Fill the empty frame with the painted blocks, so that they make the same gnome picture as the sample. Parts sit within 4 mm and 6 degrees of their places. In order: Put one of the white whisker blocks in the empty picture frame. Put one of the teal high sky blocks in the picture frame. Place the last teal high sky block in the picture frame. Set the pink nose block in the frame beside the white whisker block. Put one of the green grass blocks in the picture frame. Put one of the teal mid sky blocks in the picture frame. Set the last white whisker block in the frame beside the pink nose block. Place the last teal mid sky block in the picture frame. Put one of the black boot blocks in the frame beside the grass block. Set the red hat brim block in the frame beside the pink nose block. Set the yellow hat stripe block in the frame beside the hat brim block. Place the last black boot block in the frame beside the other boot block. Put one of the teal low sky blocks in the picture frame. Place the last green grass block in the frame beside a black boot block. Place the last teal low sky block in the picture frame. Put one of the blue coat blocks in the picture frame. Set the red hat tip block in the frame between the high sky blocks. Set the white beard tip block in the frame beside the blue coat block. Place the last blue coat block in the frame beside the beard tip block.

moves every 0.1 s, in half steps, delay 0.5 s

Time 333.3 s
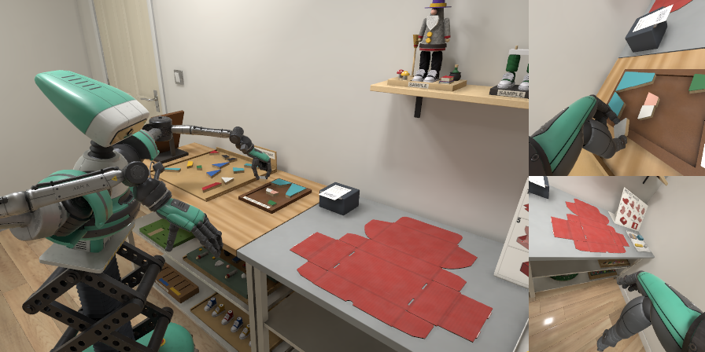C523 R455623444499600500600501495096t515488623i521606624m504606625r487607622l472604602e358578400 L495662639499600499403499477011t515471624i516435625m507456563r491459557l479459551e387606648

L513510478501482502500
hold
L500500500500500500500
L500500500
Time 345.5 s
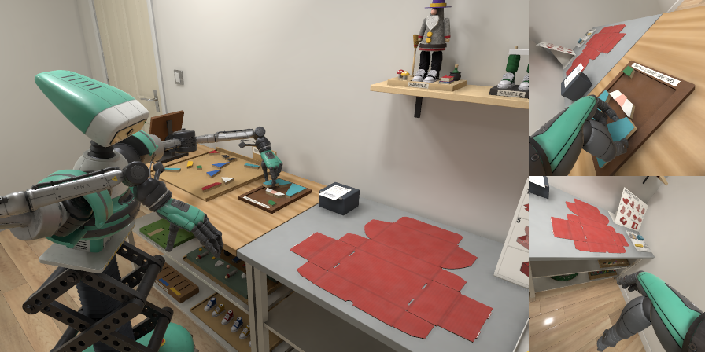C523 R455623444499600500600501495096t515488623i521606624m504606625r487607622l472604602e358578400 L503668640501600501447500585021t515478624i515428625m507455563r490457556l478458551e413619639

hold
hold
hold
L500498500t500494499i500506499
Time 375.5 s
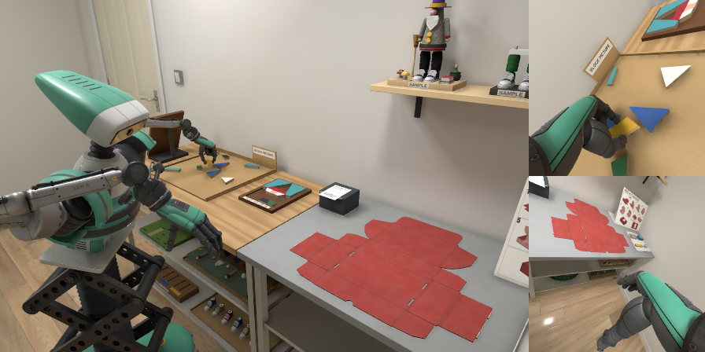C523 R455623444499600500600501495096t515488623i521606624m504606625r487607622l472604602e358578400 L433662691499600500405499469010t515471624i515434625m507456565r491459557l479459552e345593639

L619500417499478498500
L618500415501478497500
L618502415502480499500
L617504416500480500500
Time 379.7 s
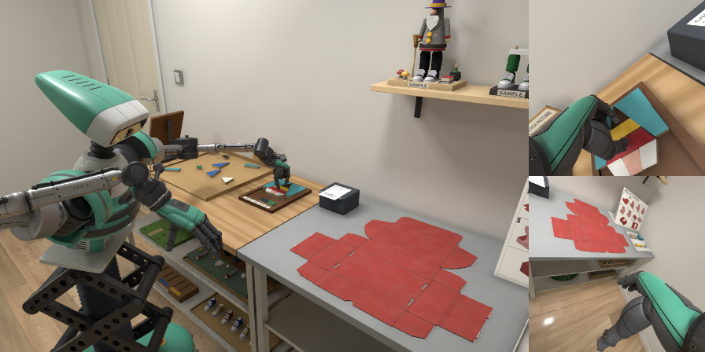C523 R455623444499600500600501495096t515488623i521606624m504606625r487607622l472604602e358578400 L515668631500600498430499428017t515476624i515430625m507457571r490460562l478461556e415625637

L487458522l500500501
L471472548500504500500
L449480582500506500500
L435482607500508500500
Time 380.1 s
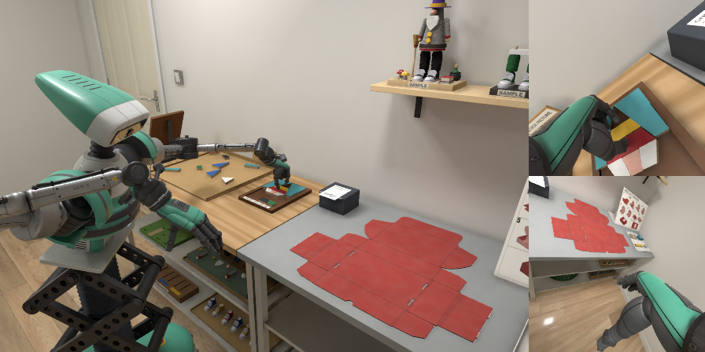C523 R455624444499600500600501495096t515488623i521606624m504606625r487607622l472604602e358578400 L515667631500600498430499428020t515478624i515429625m506457574r490460566l479461558e415625637

L428482619500510500500
L426488620500510500500
L426490618500510500500
L426494618500510500500
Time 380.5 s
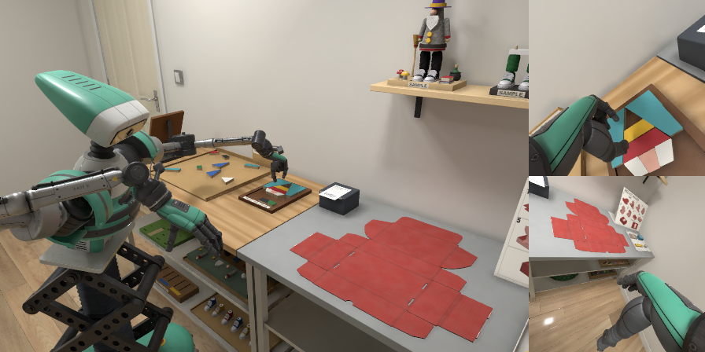C523 R455624444499600500600501495096t515488623i521606624m504606625r487607622l472604602e358578400 L512661637500600499429499429023t515480624i515426625m507457574r490460566l478461559e412623639

L425496621500510500500
L425498621500510500500
L426500620501508502500e462474499
L426502620501508502500e475488499
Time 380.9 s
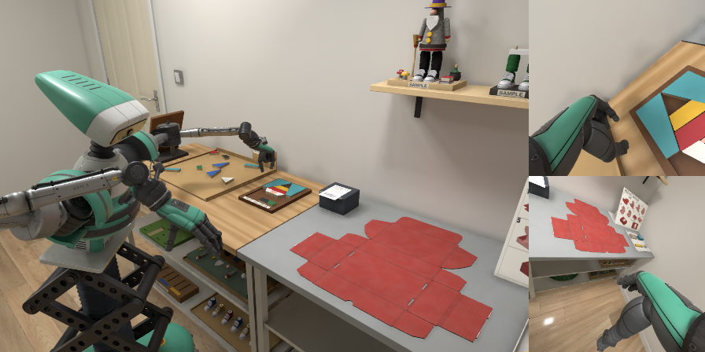C523 R455623444499600500600501495096t515488623i521606624m504606625r487607622l472604602e358578400 L498658660500600499425500434023t515480624i515426625m507457574r490460566l478461559e395613647

L427506618500510500500e484498499
L426508618502510499500
L431510611502508499500
L435514602501508502500
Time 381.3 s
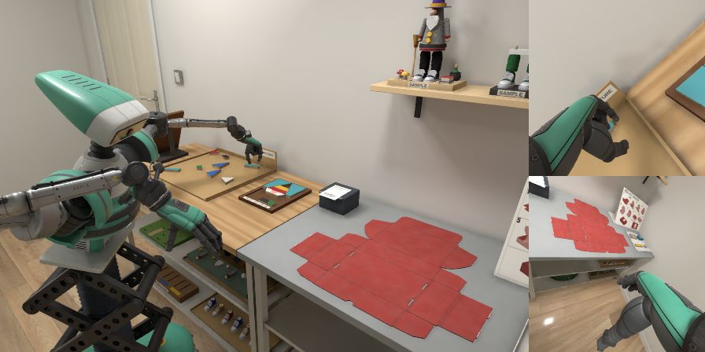C523 R455623444499600500600501495096t515488623i521606624m504606625r487607622l472604602e358578400 L481657688500600499420499440023t515480624i515426625m507457574r490460566l478461559e381600648

L451514576501506502500
L468512548501504502500
L485506523
hold
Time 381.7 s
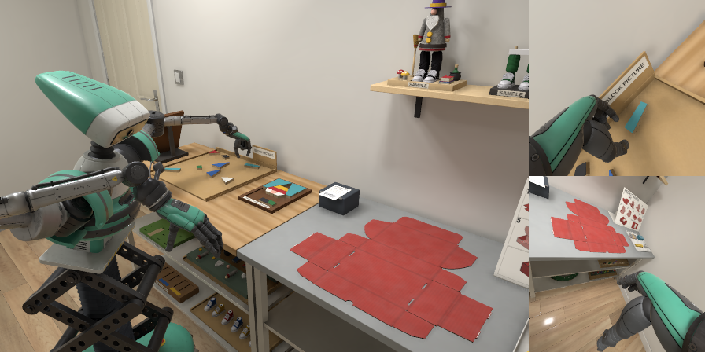C523 R455623444499600500600501495096t515488623i521606624m504606625r487607622l472604602e358578400 L466659712501600499417500445023t515480624i515426625m507457574r490460566l478461559e380601649

hold
hold
B498502500
B491507498
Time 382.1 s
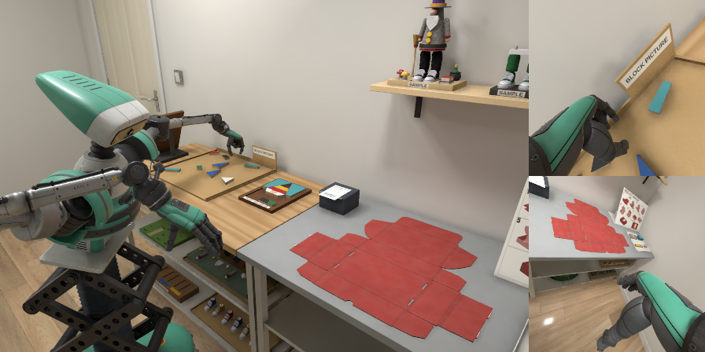C523 R455623444499600500600501495096t515488623i521606624m504606625r487607622l472604602e358578400 L459661723500600499415500448023t515480624i515426625m507457574r490460566l478461559e384605649

B481515496
B472522495
B466527495
B463529494
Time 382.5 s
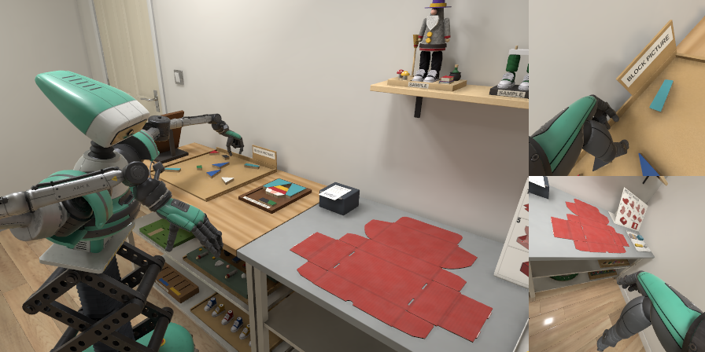C523 R455623444499600500600501495096t515488623i521606624m504606625r487607622l472604602e358578400 L459661723500600500415500448023t515480624i515426625m507457574r490460566l478461559e385606649

B464528493
B469524494
B477518496
B486511498
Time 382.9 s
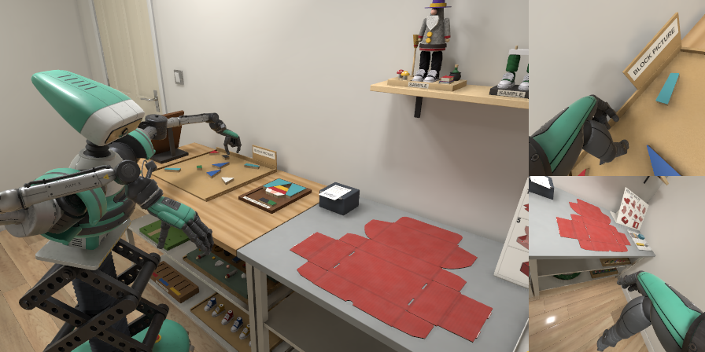C523 R447624449499600500600501494096t515488623i521606624m504606625r487607622l472604602e351578405 L454661729500600500414500448023t515480624i515426625m507457574r490460566l478461559e380606654

hold
hold
hold
hold
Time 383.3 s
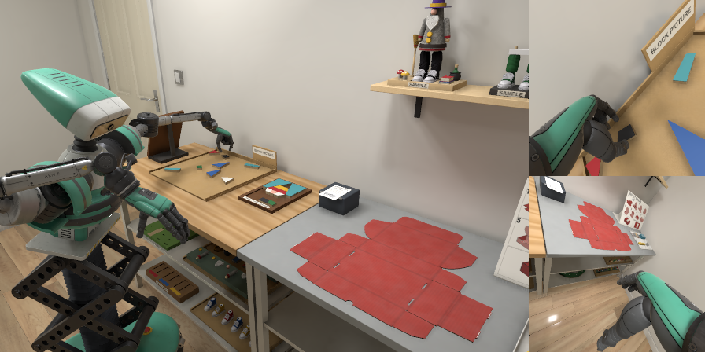C523 R430623461499600499600501492096t515488623i521606624m504606625r487607622l472604602e333578419 L443662740500600499413500450023t515480624i515426625m507457574r490460566l478461559e366606667

hold
hold
hold
hold
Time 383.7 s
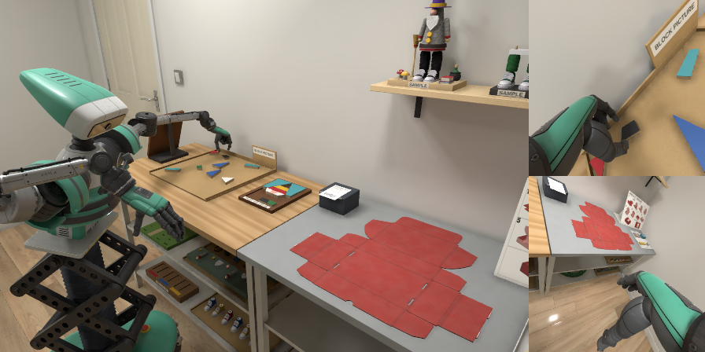C523 R430624461499600500600501492096t515488623i521606624m504606625r487607622l472604602e332578420 L442661740500600500413500450023t515480624i515426625m507457574r490460566l478461559e365606668

L506514499
L509526500500502500500
L507524501
L503510501
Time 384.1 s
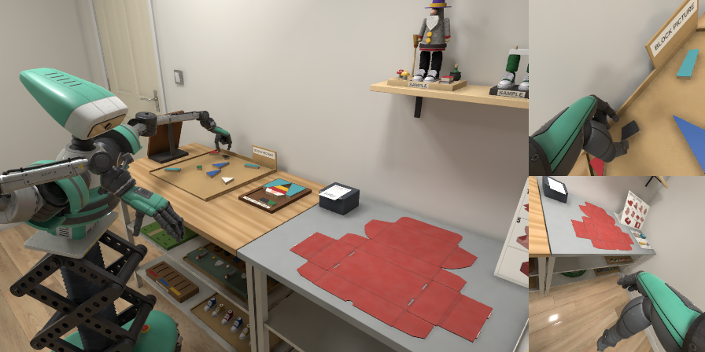C523 R429623461499600500600501492096t515488623i521606624m504606625r487607622l472604602e332578420 L442661741500600500413500450023t515480624i515426625m507457574r490460566l478461559e365606668

hold
L499498498
hold
hold
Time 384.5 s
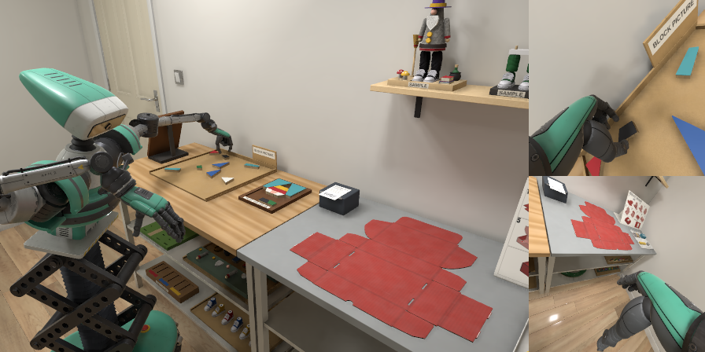C523 R429623461499600500600501492096t515488623i521606624m504606625r487607622l472604602e332578420 L443665741500600500413500451023t515480624i515426625m507457574r490460566l478461559e367607668

L500512500502500499500
L502522499502498499500
L501526497
L501522497
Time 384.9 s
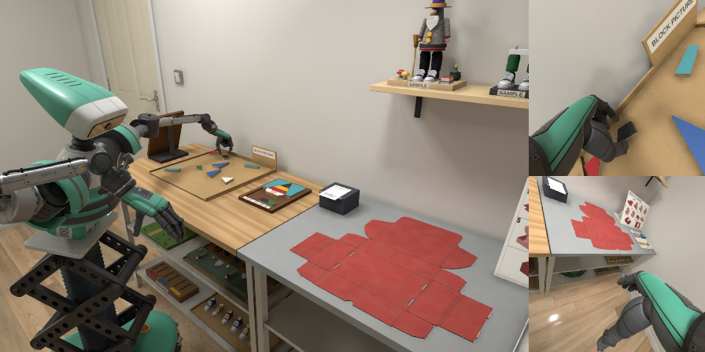C523 R429623461499600500600501492096t515488623i521606624m504606625r487607622l472604602e332578420 L443665740500600500413500451023t515480624i515426625m507457574r490460566l478461559e367607668

L500514500
L500508500
hold
hold
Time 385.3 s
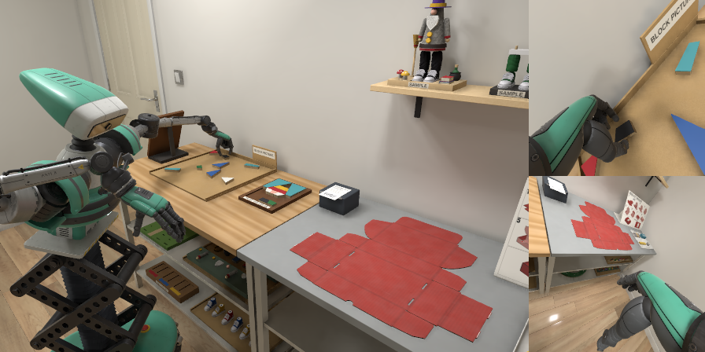C523 R429623461499600500600501492096t515488623i521606624m504606625r487607622l472604602e332578420 L444669740500600500413500450023t515480624i515426625m507457574r490460566l478461559e367608668

hold
Lt500495500i500505500
Lt500489500i500511500
Lt500489500i500512500
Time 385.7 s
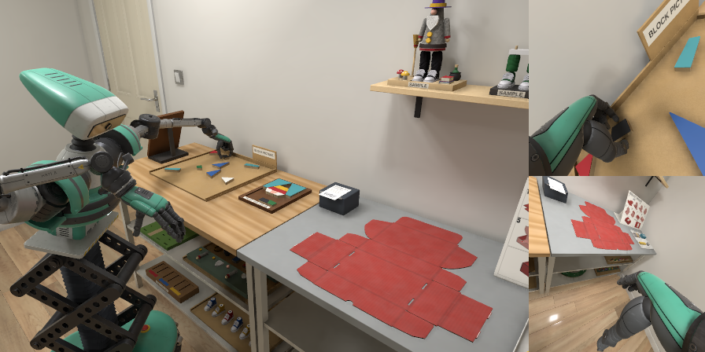C523 R429623461499600500600501492096t515488623i521606624m504606625r487607622l472604602e332578420 L444671740500600500413500450023t515480624i515426625m507457574r490460566l478461559e368608668

Lt500497499i500503499
Lt501494498i501506498m500500498r500500498l501500498
Lt501490497i502510497m500500497r500500497
L500490500m500500497l501500497
L500474500m500500497r500500497
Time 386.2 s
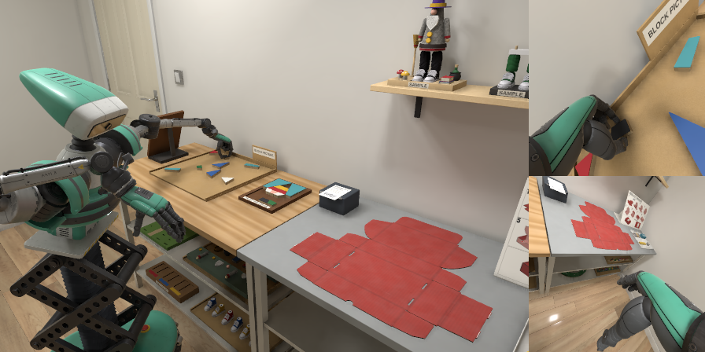C523 R429623461499600500600501492096t515488623i521606624m504606625r487607622l472604602e332578420 L444671740500600500413500450012t515472624i515434626m507457574r490460566l478461559e368608668

L507464483t501490498m500500497r500500497l500500498
L518470451500498500500m500500497r500500497l500500498
L530478413500494500500m500500497r500500497l500500498
L539484386500492500500
L544486375500492500500i501510497m500500497r500499497l500499498
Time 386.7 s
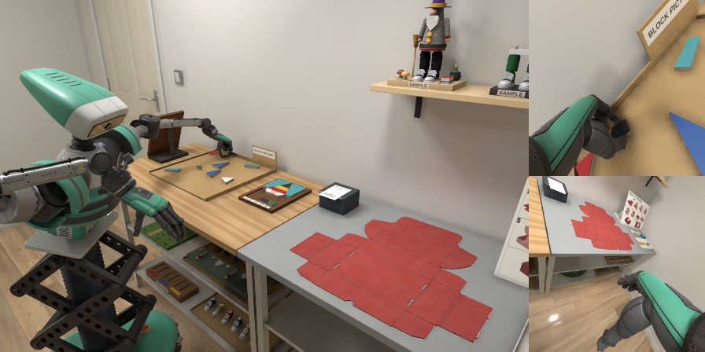C523 R429623461499600500600501492096t515488623i521606624m504606625r487607622l472604602e332578420 L444671740500600500413500450011t515472624i516435625m507457571r490460564l479461557e368608668

L546488369500492500500
L548490368499492498500
L548494368497492499500m500499498r499499498l500499498
L546496369497492499500
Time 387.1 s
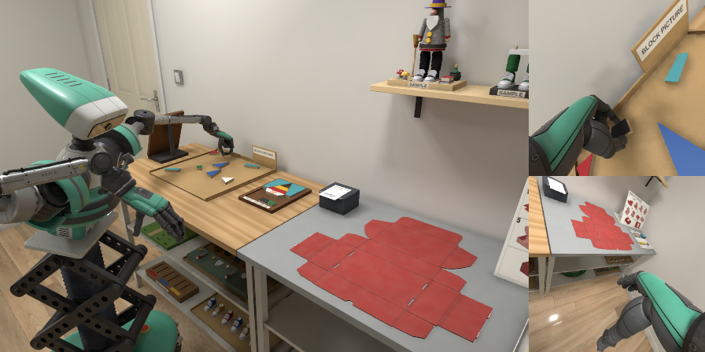C523 R429623461499600500600501492096t515488623i521606624m504606625r487607622l472604602e332578420 L448664728500600501415500448011t516471624i516435625m507457567r490460560l479460554e359599668

L546496369498492501500
L547498371498492501500m500499499r500498499
L548500370498492501500
L546500369500492500500
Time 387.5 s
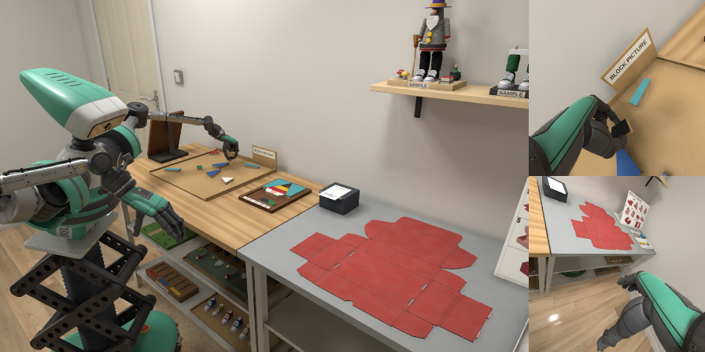C523 R429624461499600500600501492096t515488623i521606624m504606625r487607622l472604602e332578420 L456662706500600502417501444011t515472624i516435625m507457565r490459558l479459553e357595667

L546500369500492500500
L546504369500492500500
L546506369498492501500e588582471
L545506367498492501500e595576457
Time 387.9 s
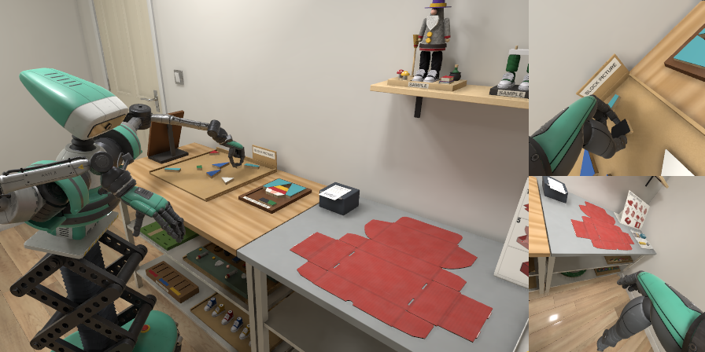C523 R429623461499600500600501492096t515488623i521606624m504606625r487607622l472604602e332578420 L466662676499600501421500439011t515472624i516435625m507455563r490458556l478459551e364601668

L545506367500492500500e597570444
L542510371500492500500e594562434
L541514378500494500500
L534514400500496500500
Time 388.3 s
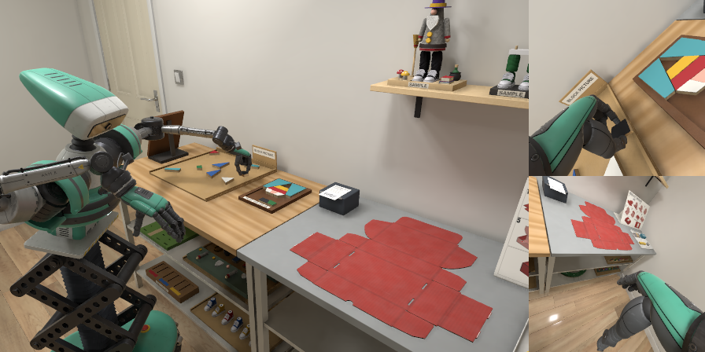C523 R429623461499600500600501492096t515488623i521606624m504606625r487607622l472604602e332578420 L474662653499600501424500435012t515472624i516435625m507455562r490457556l478459551e374613666

L523512430500496500500
L511506461
L505502484
hold
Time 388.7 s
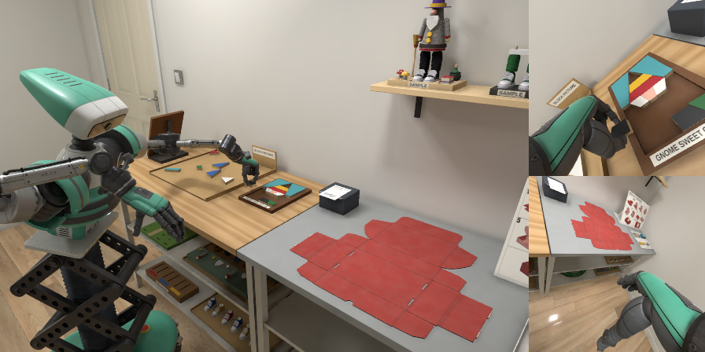C523 R429624461499600500600501492096t515488623i521606624m504606625r487607622l472604602e332578420 L484663624499600500429500430012t515472624i516435625m507455562r490457556l478459551e398630652

hold
L498500501
hold
L497502504
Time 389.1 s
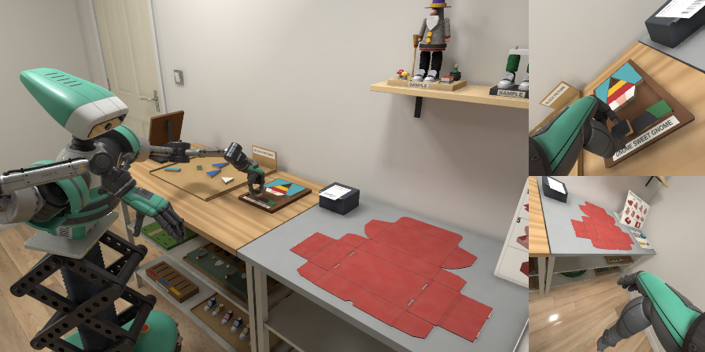C523 R430624461499600500600501492096t515488623i521606624m504606625r487607622l472604602e332578420 L488665611499600500430500428012t515472624i516435625m507455562r490457556l478459551e404633645

L497506508499498503500
L499508507499496503500
L500506504
L500506500
L500506500
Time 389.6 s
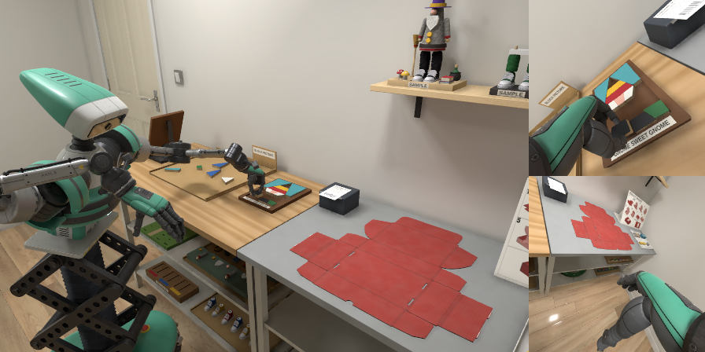C523 R429624461499600500600501492096t515488623i521606624m504606625r487607622l472604602e332578420 L488665611499600500430500429012t515472624i516435625m507455562r490457556l478459551e405633645

L500508500
L498508501
L498508501
L500508500
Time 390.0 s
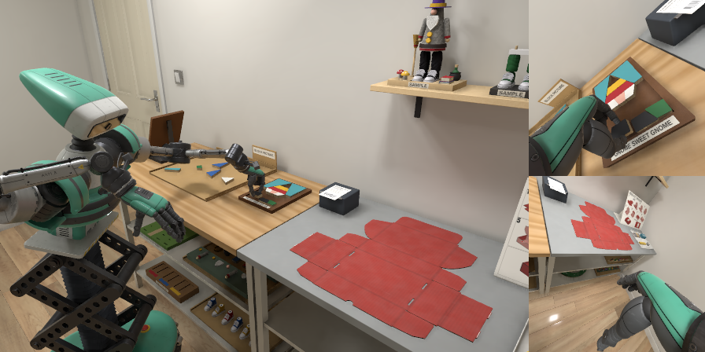C523 R429623461499600500600501492096t515488623i521606624m504606625r487607622l472604602e332578420 L488667612498600500431498427012t515472624i516435625m507455562r490457556l478459551e404634645

L501508497
L502504495
L502502495
hold
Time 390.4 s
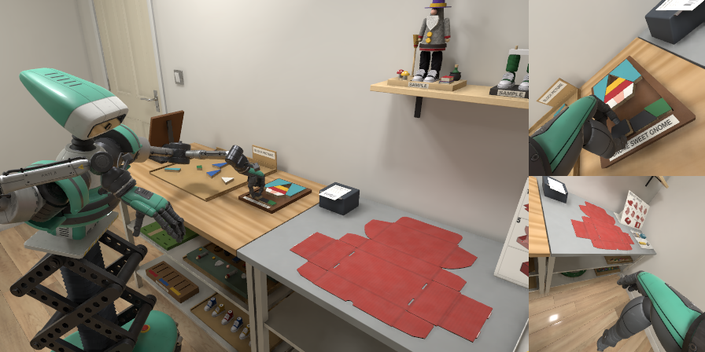C523 R429623461499600500600501492096t515488623i521606624m504606625r487607622l472604602e332578420 L488668612498600500431498427012t515472624i516435625m507455562r490457556l478459551e404634645

hold
Li501509498
L500498500t501495499i500504499
Lt500501500i500499500
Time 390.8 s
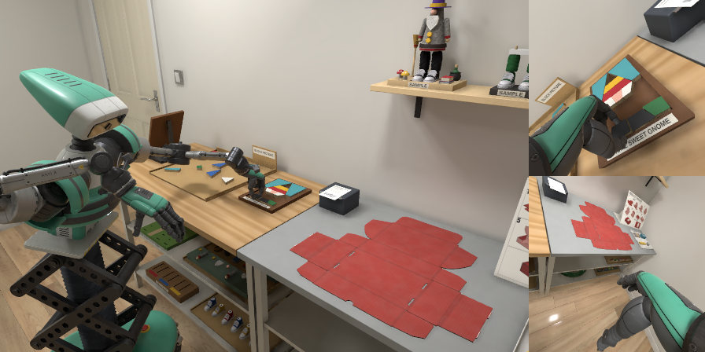C523 R429624461499600500600501492096t515488623i521606624m504606625r487607622l472604602e332578420 L488670612498600500431498427012t515472624i516435625m507455562r490457556l478459551e404635645

hold
Lt500502500i501499500
Lt500502500i500498500
Lt500503500i500498500
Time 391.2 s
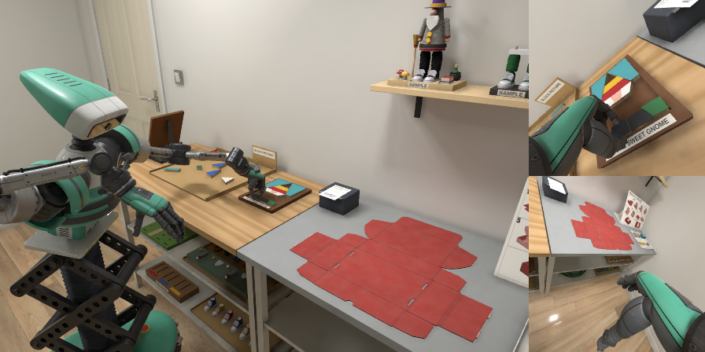C523 R429623461499600500600501492096t515488623i521606624m504606625r487607622l472604602e332578420 L488670611498600500431498427012t515471624i516435625m507455562r490457556l478459551e404635645

Lm500500501r500500501l500500501
Lm500501505r500501502l501502503
Lt500501500i500499500m500501506r500502506l501502505
Li499499500m500500506r500501504l500501503
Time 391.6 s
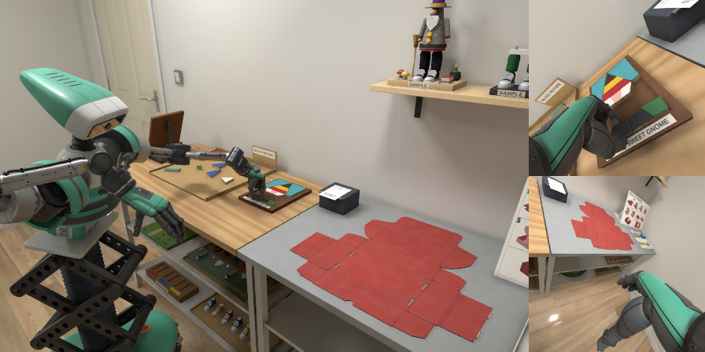C523 R429624461499600500600501492096t515488623i521606624m504606625r487607622l472604602e332578420 L488670611498600500431498427015t516474624i516433625m507455562r490457556l478459551e404635645

Li499499500m500500506r500503504l500500502
Lt500501500m500501505r500502503l500500502
Lr500501503
L500494500t500504500i500496500r500500502
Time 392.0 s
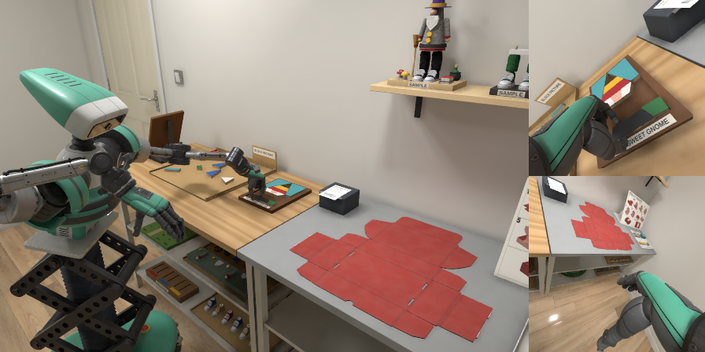C523 R429624461499600500600501492096t515488623i521606624m504606625r487607622l472604602e332578420 L488670611498600500431498427018t515476624i516431625m507456565r490458557l478460553e404635645

L500474500t500508500i500492500m499500501r500500502l500500502
L505458497501500497500r500500502
L526458494506500495500r500499501
L553470489511500490500r500499501l501500501
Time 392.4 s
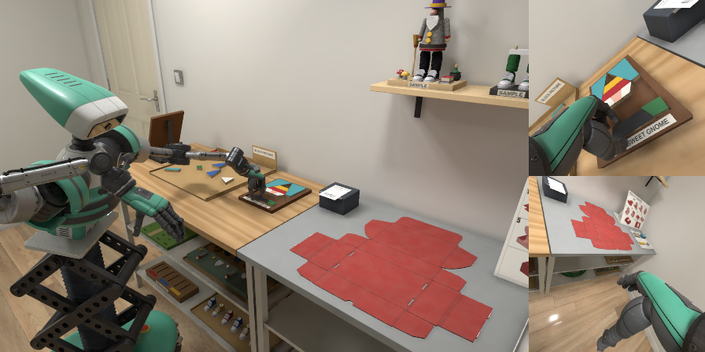C523 R429624461499600500600501492096t515488623i521606624m504606625r487607622l472604602e332578420 L488670611498600500431498427018t515476624i515430625m507456573r490461563l478460556e404635645

L584480484515500486500e549490451
L599488479517502480500e552488440
L583496483514502484500
L554502488510500488500
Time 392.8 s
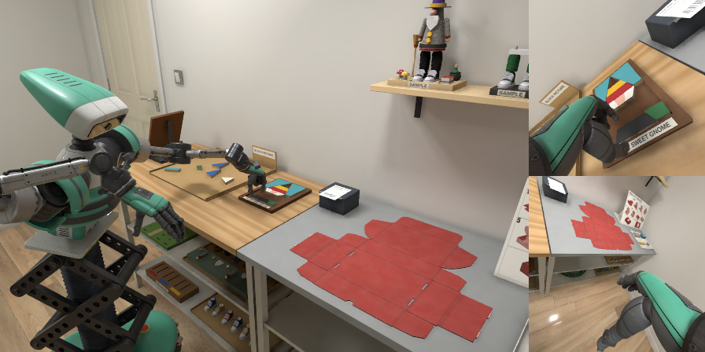C523 R429623461499600500600501492096t515488623i521606624m504606625r487607622l472604602e332578420 L489665611499600500431500427029t515484624i515422625m506457574r490461565l478461558e405634644

L525504496
hold
hold
hold
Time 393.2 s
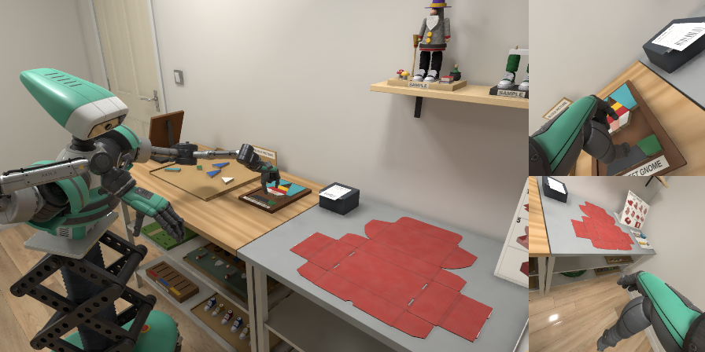C523 R430623461499600500600501492096t515488623i521606624m504606625r487607622l472604602e332578420 L506661608509599510432513428030t515484624i515422625m506457574r490460566l479461559e414632635

hold
L502518504498500501500
L503532505
L500536504499500503500
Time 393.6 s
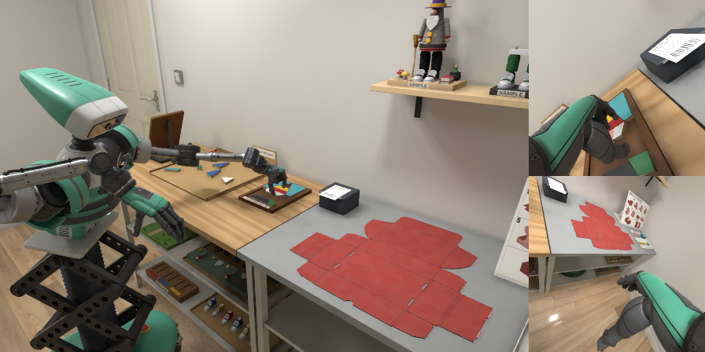C523 R429624461499600500600501492096t515488623i521606624m504606625r487607622l472604602e332578420 L511661607512598513432518428030t515485624i515422625m506457574r490460566l479461559e417631630

L499524503
L500514500
L500508500
L499504498
L496502497
